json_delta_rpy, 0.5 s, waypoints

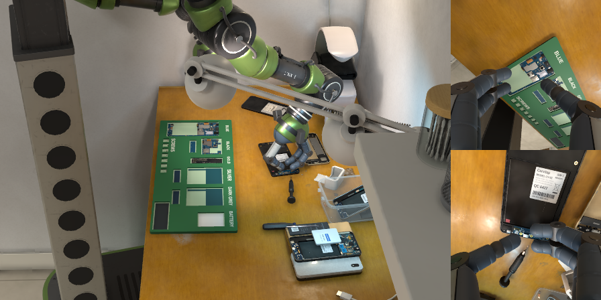R 411 -129 15, -8 -2 -100, 97 22 -9, 11, tips 0 -15 130, 12 14 131, -12 13 131. L 278 140 102, -10 -4 -99, 59 -81 -3, 39, tips 0 29 145, 12 -27 147, -12 -28 147. Base. Camera -116 -1398 1054, 23 78 -58, 96 -28 0

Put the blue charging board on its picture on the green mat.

{"right": {"position": {"x": 0.1, "y": 0.1, "z": -9.9}, "rotation": {"roll": 0.0, "pitch": -0.1, "yaw": 0.0}, "thumb": {"thumb_x": 0.0, "thumb_y": -0.2, "thumb_z": 0.1}, "index": {"index_x": 0.0, "index_y": 0.1, "index_z": 0.6}, "middle": {"middle_x": 0.0, "middle_y": 0.3, "middle_z": 0.2}}, "left": {"position": {"x": -0.3, "y": 0.0, "z": 0.1}, "thumb": {"thumb_x": 0.0, "thumb_y": 0.2, "thumb_z": 0.0}, "index": {"index_x": 0.0, "index_y": -0.5, "index_z": -0.1}, "middle": {"middle_x": 0.0, "middle_y": -0.1, "middle_z": -0.1}}, "base": {"forward": -0.1, "left": 0.0, "turn_left": 0.0}}
